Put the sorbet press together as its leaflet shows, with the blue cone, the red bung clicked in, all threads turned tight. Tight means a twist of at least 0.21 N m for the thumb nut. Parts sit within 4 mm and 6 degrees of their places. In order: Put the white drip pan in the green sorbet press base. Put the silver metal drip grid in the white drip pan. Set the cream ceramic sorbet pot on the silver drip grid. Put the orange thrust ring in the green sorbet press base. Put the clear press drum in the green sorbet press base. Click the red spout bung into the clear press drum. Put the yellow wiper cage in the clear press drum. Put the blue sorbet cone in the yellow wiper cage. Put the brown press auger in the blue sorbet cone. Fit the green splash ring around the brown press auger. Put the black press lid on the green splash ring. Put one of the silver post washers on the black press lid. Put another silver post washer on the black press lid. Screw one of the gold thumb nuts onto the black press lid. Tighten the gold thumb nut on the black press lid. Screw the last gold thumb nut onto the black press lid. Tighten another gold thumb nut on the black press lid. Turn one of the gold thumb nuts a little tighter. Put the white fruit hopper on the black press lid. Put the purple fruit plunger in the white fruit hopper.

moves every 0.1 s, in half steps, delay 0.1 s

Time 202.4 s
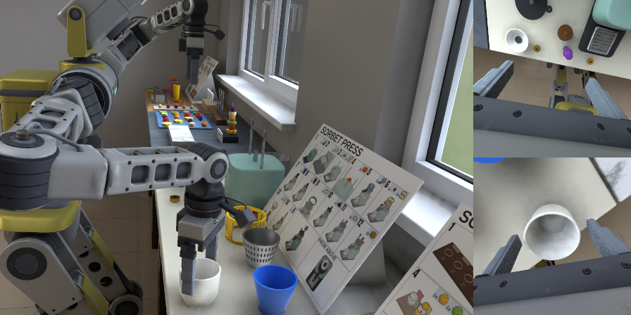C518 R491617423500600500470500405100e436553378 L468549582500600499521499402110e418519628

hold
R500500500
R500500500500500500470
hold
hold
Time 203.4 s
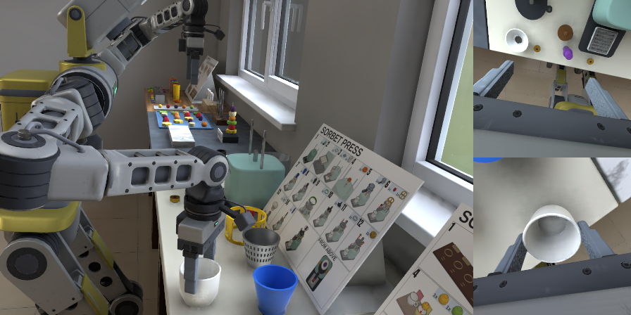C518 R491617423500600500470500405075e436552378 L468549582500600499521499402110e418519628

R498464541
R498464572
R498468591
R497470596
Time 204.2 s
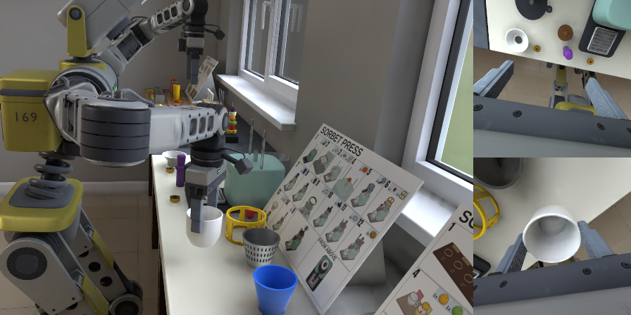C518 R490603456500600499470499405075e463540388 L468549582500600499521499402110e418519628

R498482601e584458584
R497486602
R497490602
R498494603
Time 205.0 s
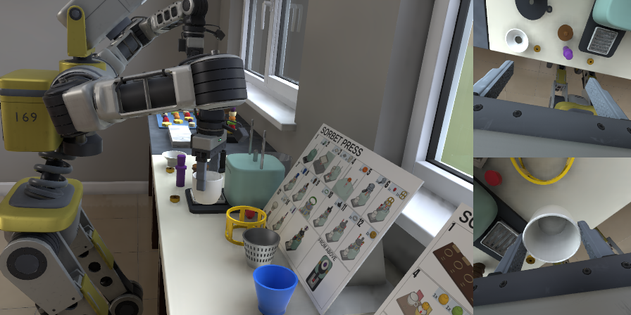C518 R488600502500600500469499405075e494528429 L468549582500600499521499402110e418519628

R497514602
R498514601
R499514598
R499514589e494510589
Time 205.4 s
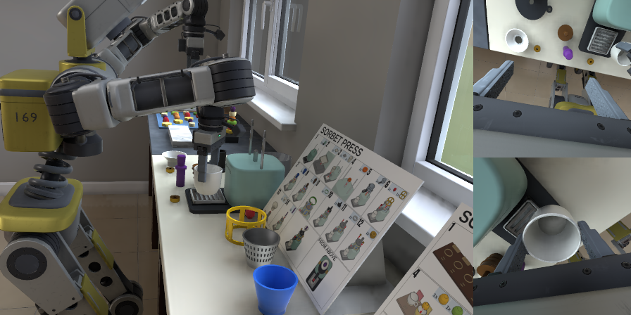C518 R488604524500600500469499405075e498530453 L468549582500600499521499402110e418519628

R500520560
R503520529
R505512509
R504504502
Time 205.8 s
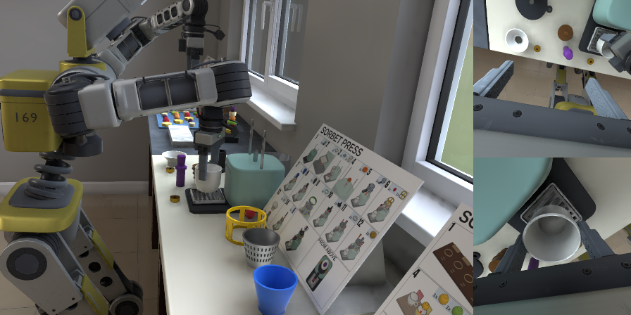C518 R487608536500600500469500405075e498533467 L468549582500600499521499402110e418519628

hold
hold
R500506497
R500514497
R500518500
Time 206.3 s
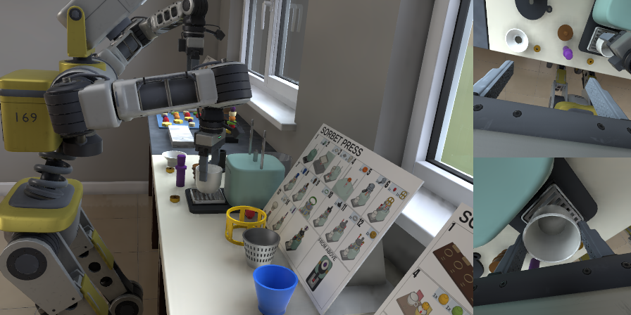C518 R488609536500600500469500405075e498534467 L468549582500600499521499402110e418519628

R500516500500498500500
hold
hold
R500502500
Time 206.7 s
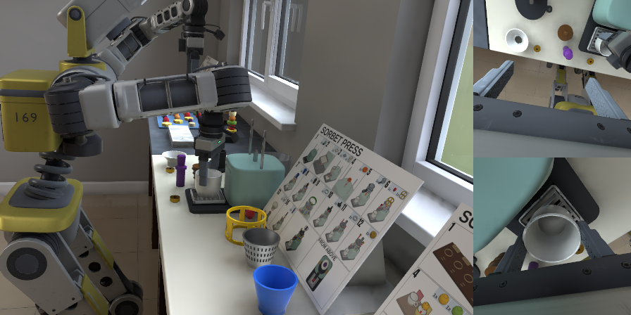C518 R488611536500600500470500405075e498535467 L468549582500600499521499402110e418519628

hold
hold
R500504500500500500512
hold
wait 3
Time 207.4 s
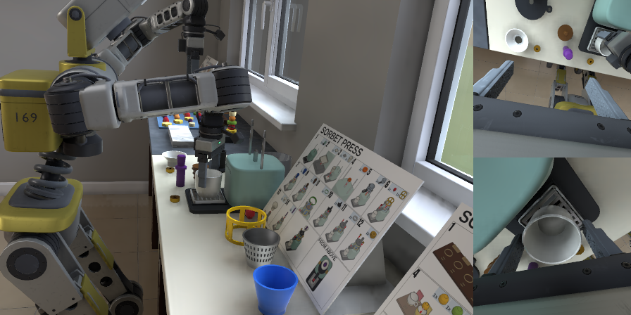C518 R488612536500600500470500405087e498536467 L468549582500600499521499402110e418519628

hold
R500486500
R500468497
R504446489500496500500
R511432475500490500500
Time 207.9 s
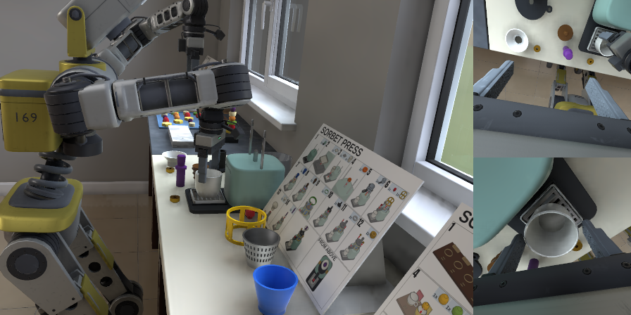C518 R488607535500600500471500404087e498534467 L468549582500600499521499402110e418519628

R520436452500482500500
R529448432500474500500
R534456422498470501500
R533462418498468501500
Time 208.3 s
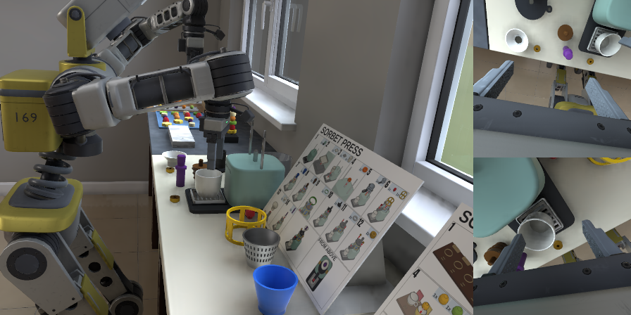C518 R493594523500600501486501401087e498528454 L468549582500600499521499402110e418519628

R534468416500468500500e488490414
R536474415500468500500
R535482414498466501500
R535488414498466501500
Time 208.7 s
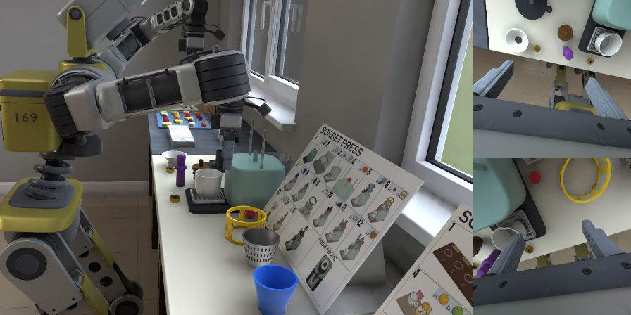C518 R500587504500600501511501401087e495526435 L468549582500600499521499402110e418519628

R534494416499468498500
R532496423499472498500
R523498444498478501500
R514500464498486501500e487500475
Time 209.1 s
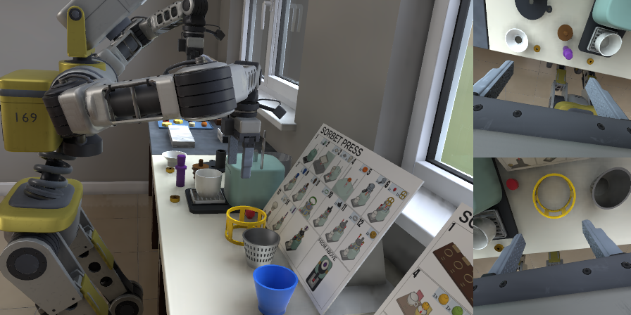C518 R507585487500600501534501406087e490530418 L468549582500600499521499402110e418519628

R507502484
R502500496499498498500
hold
hold
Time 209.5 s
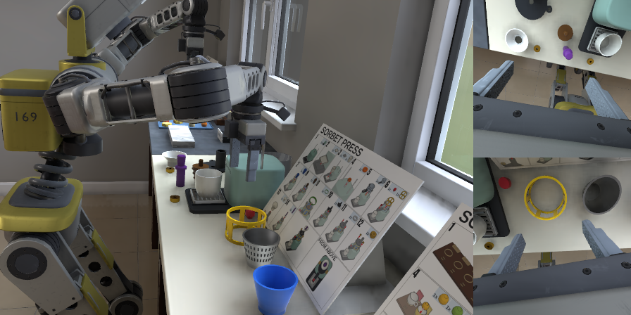C518 R509586483500600500538500408087e488530414 L468549582500600499521499402110e418519628

B503500500
B512500500
B521500500
B520500500
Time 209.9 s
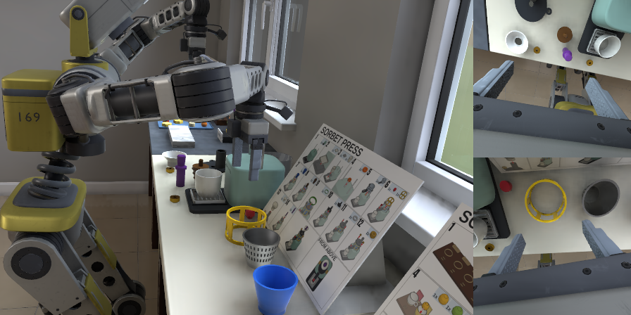C518 R511585484500600500538500408087e490530415 L471549582501600499521499402110e420519628

hold
hold
hold
hold
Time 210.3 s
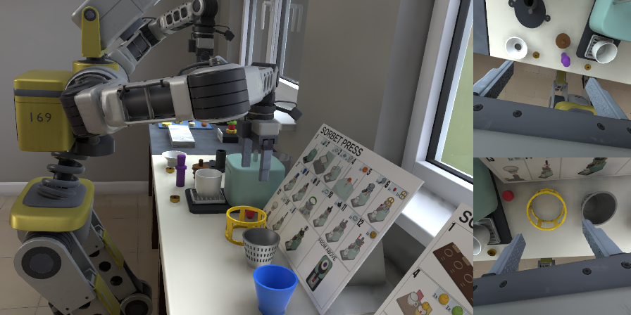C518 R515585485500600500538500408087e495530416 L475549583501600499521499402110e425519629

hold
hold
L508512509500500500460
L521526519500500500460
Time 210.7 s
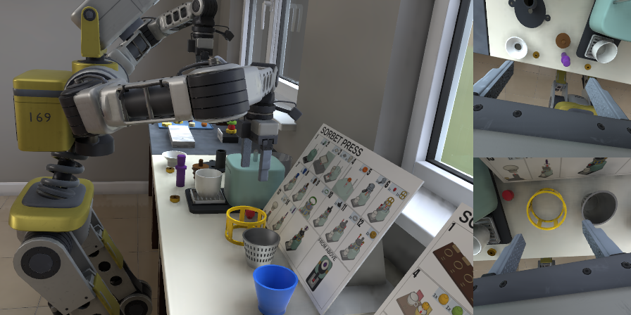C518 R515586485500600500538500408087e495530416 L475549583501600499521499402110e424519629

L537546534500500500460
L550562547500500500486
L556572555
L558574556
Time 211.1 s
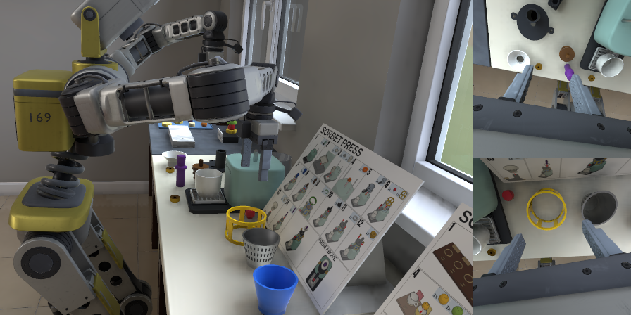C518 R515586485500600500538500408087e495530416 L484561592500600499521499402057e426524631

L558574556
L559574558e520516499
L559574558
L559572555
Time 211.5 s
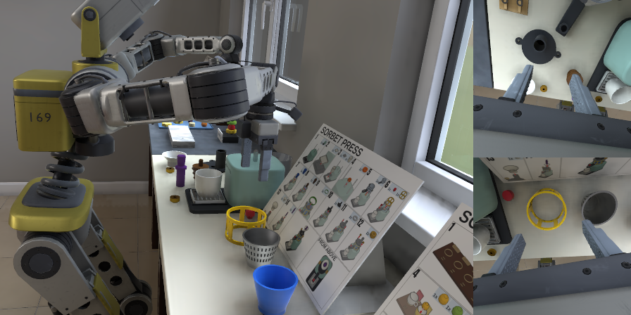C518 R515586485500600500538500408087e495530416 L497577605500600499521499402057e430529631

L559572555502500499500
L559574558
L560574556
L560572556
